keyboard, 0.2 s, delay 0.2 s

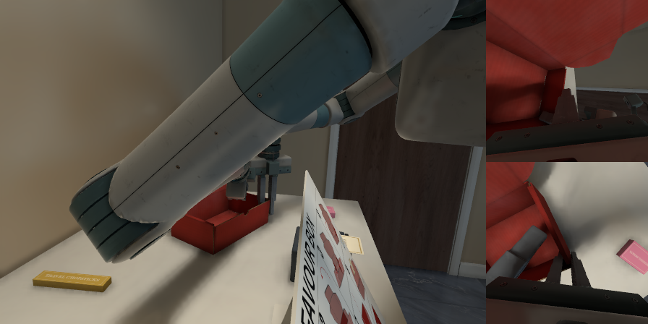R 75 352 860, 0 100 0, 94 0 33, 18. L 8 287 889, 12 51 85, 7 -86 51, 0. Base. Camera 393, 0 23 97, 100 -2 0

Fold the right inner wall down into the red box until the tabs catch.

R> x4 L> d2 f3 w7 e6
